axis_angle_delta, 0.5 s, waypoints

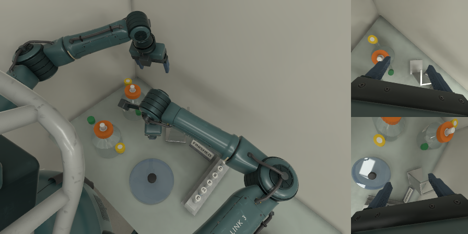R 426 -19 270, 30 17 -94, 83 43 34, 89. L 615 86 315, 33 -9 -94, 20 -97 16, 90. Base. Camera 115 -179 846, 53 15 -83, 44 -89 12

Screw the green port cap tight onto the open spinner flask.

done
